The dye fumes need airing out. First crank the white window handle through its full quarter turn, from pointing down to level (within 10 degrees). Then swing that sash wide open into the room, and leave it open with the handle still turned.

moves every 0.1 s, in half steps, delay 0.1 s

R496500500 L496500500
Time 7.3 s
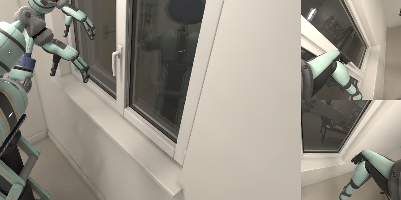C537 R439618437501600499600499496096t515488623i521606624m504606625r487607622e371615381 L429618518500600500400500503096t515512623i521394624m504394625r487393622e356620567

R504512500506502498500t500503501i500497501m500496500r500496500 L494498500
R516534501514504495500t500507501i500493501m500493500r500493500 L492498502
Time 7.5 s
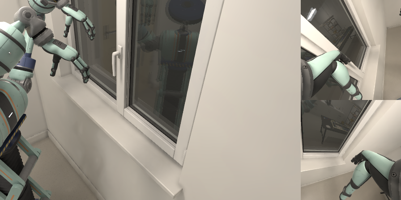C537 R440620437502600502600498495096t515489623i521604625m504604625r488604622e371615380 L428618518500600500400500504096t515512623i521394624m504394625r487393622e356620567

R530554499522506491500t500510501i500490501m500490500r500490500 L490498504
R538566502530508491500t500511500i500490500m500489500r500490500 L486498503
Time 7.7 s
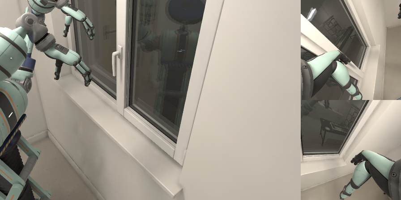C537 R443625437504600509600496493089t515495624i521598626m504600625r488600622e372618374 L428618519500600500400500504096t515512623i521394624m504394625r487393622e356620568

R538572508533508490500t500511500i500490500m500489500r500489500 L482496505
R535570514535510488500t500511500i500490500m500489500r500489500 L480496509
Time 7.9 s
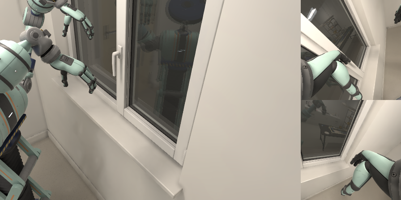C537 R448633438508597521599494489076t515501624i521592625m504593625r488593622e374623367 L426618519500600500400500504096t515512623i521394624m504394625r487393622e355620568

R531566521535510488500t500511500i500489500m500489500r500489500e528538465 L475494513
R527564529535510490500t500511500i500489500m500489500r500489500 L471492515
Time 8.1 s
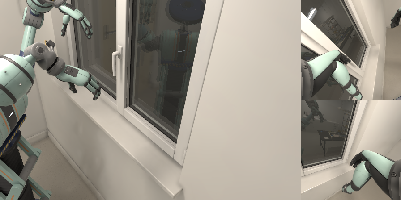C537 R452640441514593533598491484063t515508624i521585626m504586625r488586622e375626362 L424618520500600500400500504096t515512623i521394624m504394625r487393622e353621569

R522558535535510488500t500506500i500498500m500499500r500495500 L467494514
R522556539535508488500t501520497i500490499m500495499r500495500 L467494514
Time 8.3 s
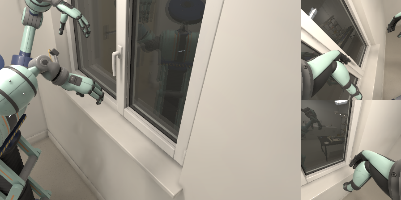C537 R455646445519588544597489480052t515514624i521580626m504581625r488580622e377629359 L421617522500600500400500504096t515512623i521394624m504394625r487393622e352621570

R520552545535508488500t500499500i500498500m500498500r500498500 L467492514
R516548553535510490500t500499500i500499500m500499500r500498500 L467494514
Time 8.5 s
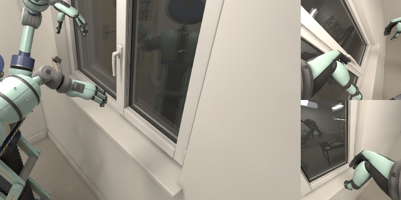C537 R458653452526578557596487474042t515520624i521576625m504579625r488579622e379632358 L417616524500600500400500504096t515512623i521394624m504394625r487393622e350622572

R509542560535510490500i500501500m500498500 L467494516
R507538570535510488500m500498500 L465492518
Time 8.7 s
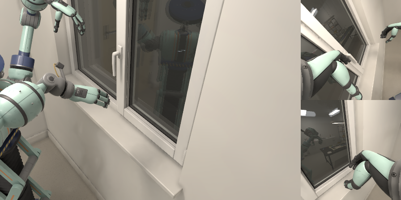C537 R459657457529571564595488470048t515516624i521578625m504580625r488578622e381633359 L415616525500600500400500504096t515512623i521394624m504394625r487393622e348623573

R502532578535510488500i500499500 L465492518
R498530586535510488500 L467494516
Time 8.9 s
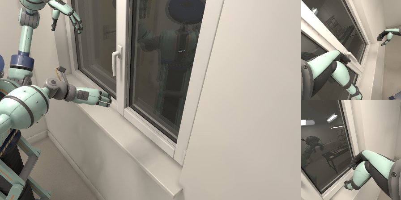C537 R460660466534561571593487466046t515516624i521577625m504578625r488578622e386633363 L411615527500600500400500504096t515512623i521394624m504394625r487393622e346624574

R496524592535510488500e571522569 L469494513
R495518600535510488500e572526583 L471494513
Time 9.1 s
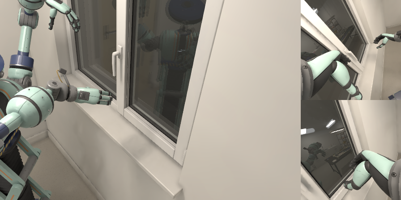C537 R460663476539550577591488461046t515516624i521577625m504577625r488578622e392635370 L408615528500600500400500504096t515512623i521394624m504394625r487393622e345624575

R493512606533508490500e572530593 L473494513
R491508608531508489500e567534601 L473496513
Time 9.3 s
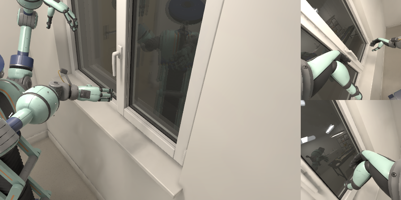C537 R460664487543539581590490457046t515516624i521577625m504577625r488578622e399636380 L406614530500600500400500504096t515512623i521394624m504394625r487393622e344625576

R491502604529508489500e557534603 L475494511
R493500600524506491500e547538600 L480496507
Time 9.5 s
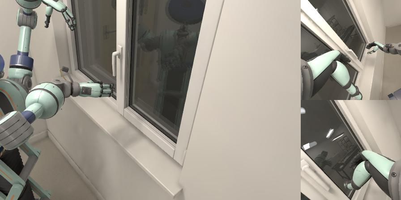C537 R459664499547528584588492453046t515516624i521577625m504577625r488578622e404639392 L403614531500600500400500504096t515512623i521394624m504394625r487393622e342625577

R500500584520506493500e536538588 L484496505
R507502562514504495500e527536567
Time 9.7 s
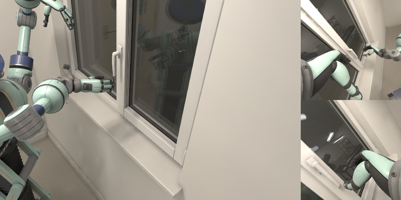C537 R459664509549521585587493451046t515516624i521577625m504577625r488578622e407641402 L402614532500600500400500504096t515512623i521394624m504394625r487393622e342626577

R506502536508502496500e520528539 L494498500
R501500514
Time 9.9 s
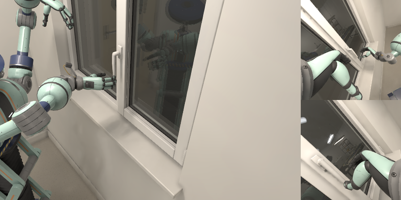C537 R461664514550517585586494450046t515516624i521577625m504577625r488578622e408643407 L402614532500600500400500504096t515512623i521394624m504394625r487393622e342626577

L494498498
hold
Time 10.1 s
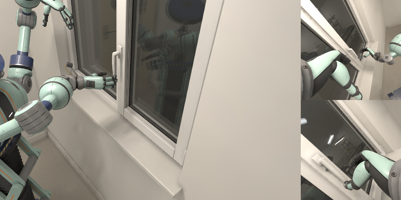C537 R461664514550517585586494450046t515516624i521577625m504577625r488578622e409643407 L402613532500600500400500504096t515512623i521394624m504394625r487393622e342626577

hold
hold
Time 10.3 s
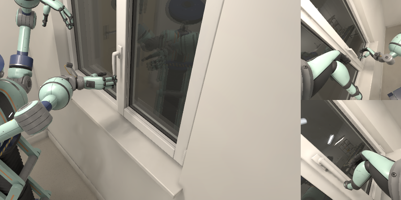C537 R461664514550517585586494450046t515516624i521577625m504577625r488578622e409643407 L401613532500600500400500504096t515512623i521394624m504394625r487393622e342626577

R496496500
R494496500 L496498500
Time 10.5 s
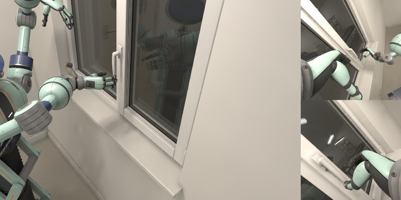C537 R461664514550517585586494450046t515516624i521577625m504577625r488578622e409643407 L402613532500600500400500504096t515512623i521394624m504394625r487393622e342626577

R494496500 L494498500
hold
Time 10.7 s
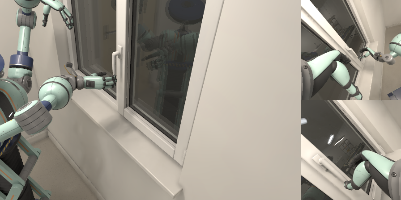C537 R461664514550517585586494450046t515516624i521577625m504577625r488578622e408643407 L401613532500600500400500504096t515512623i521394624m504394625r487393622e342626577

hold
hold
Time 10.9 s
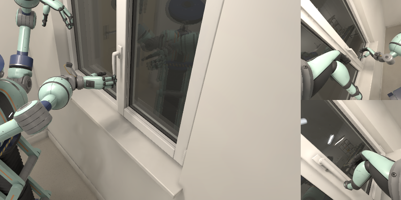C537 R460664514550517585586494450046t515516624i521577625m504577625r488578622e408643407 L401613532500600500400500504096t515512623i521394624m504394625r487393622e341626577

R505498520502500500500t500502500i500498500m500498500r500498500
R514498539t500505500i500494500m500495500r500494500
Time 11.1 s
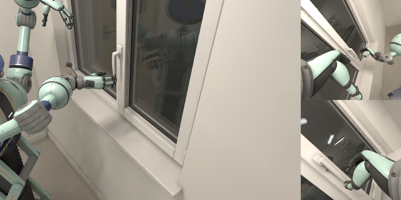C537 R462664516550516585586494450045t515517624i521576625m504576625r488577622e409643409 L401613532500600500400500504096t515512623i521394624m504394625r487393622e341626577

R518500549t500508500i500491500m500492500r500491500e518538543
R518502549t500511500i500490500m500490500r500489500e524552541
